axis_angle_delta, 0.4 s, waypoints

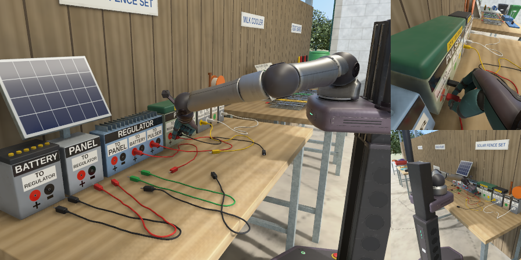R 662 -17 57, 50 -19 -85, -36 -93 0, 2, tips 16 35 124, 16 59 125, 7 45 62, -10 43 56, -22 42 51. Base. Camera 357 1156 425, 18 -94 -27, -98 -19 0

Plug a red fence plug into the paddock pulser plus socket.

position: 1.3 -0.3 0.1; rotation: 0.44 -0.87 -0.24 0.2; gripper: 0.0; thumb: 0.4 2.5 -1.0; index: 0.5 -2.5 -1.2; middle: 0.0 0.0 0.0; ring: 0.0 0.0 0.0; little: 0.1 -0.1 0.1
base: 0.0 0.0 0.0
